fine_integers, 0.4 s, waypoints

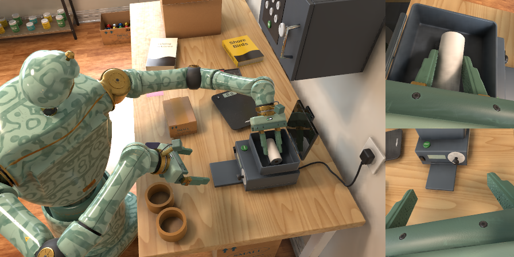R 532 175 961, 40 69 -61, 87 -48 3, 110. L 673 418 883, 55 -52 -65, -71 -71 -3, 37. Camera 873 -260 1749, -41 52 -75, 80 59 -3
53177,17508,96110,-21320,-12814,-10834,10998,67280,41841,88318,24073,-10173,11271,3660

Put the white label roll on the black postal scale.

53220,17534,96041,-21318,-12817,-10835,10998,67120,41721,89518,24086,-10174,11277,2657
